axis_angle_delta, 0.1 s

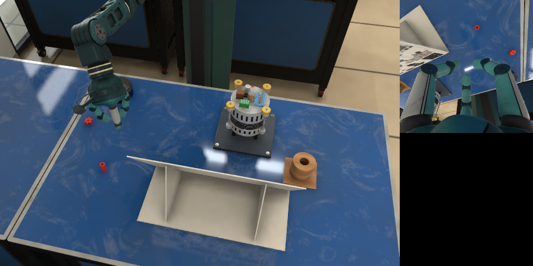R 459 419 212, -1 -1 -100, -16 -99 1, 30, tips 0 -23 153, 20 12 153, -20 12 153. Base. Camera 614 1116 981, -33 -53 -78, -84 54 -1

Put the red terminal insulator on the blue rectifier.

position: 5.0 -1.0 -0.3; rotation: 0.05 -0.05 -1.00 10.0; gripper: 3.0; thumb: 0.0 0.0 0.1; index: 0.0 0.0 0.0; middle: 0.0 0.0 0.0
base: 0.0 0.0 0.0
